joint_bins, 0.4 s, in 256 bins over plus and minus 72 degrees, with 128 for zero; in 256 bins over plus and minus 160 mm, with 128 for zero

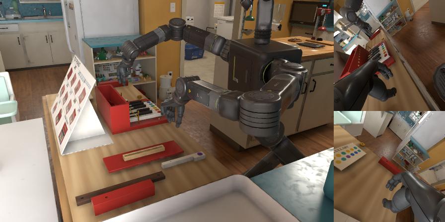R joints 116 47 -125 83 72 -86 111, 561 -419 952, 0 0 -100, 26 -96 0, 30, tips 16 24 124, 24 69 125, 6 69 126, -10 40 66, -21 39 60. L joints 95 47 -95 122 86 -47 2, 384 51 928, 2 -3 -100, -28 96 -3, 31, tips 15 -24 125, 24 -70 125, 6 -70 125, -10 -40 67, -21 -39 59. Torso joints 263. Base. Camera 617 968 1416, -19 -89 -42, -98 21 1

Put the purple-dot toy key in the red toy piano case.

128 128 128 128 128 128 128 80 128 128 128 128 128 128 128 128 128 128 128 128 128 128 128 128 159 127 136 146 125 95 81 128 128 128 128 128 128 128 128 128 128 128 128 128 128 128 127 128 128 128
